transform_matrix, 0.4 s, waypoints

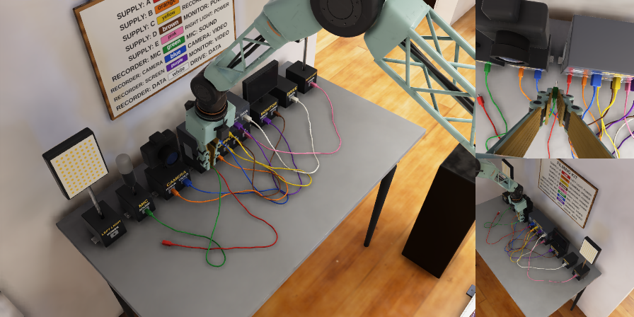R 965 143 131, 17 1 -98, -1 -100 -1, 12. Base. Camera 211 726 1168, 49 -46 -74, -72 -69 -4
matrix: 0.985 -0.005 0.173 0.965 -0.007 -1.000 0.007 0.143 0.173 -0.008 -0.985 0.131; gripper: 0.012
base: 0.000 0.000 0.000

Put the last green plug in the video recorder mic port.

matrix: 0.986 0.002 0.169 0.984 0.003 -1.000 -0.003 0.100 0.169 0.003 -0.986 0.139; gripper: 0.000
base: 0.000 0.000 0.001
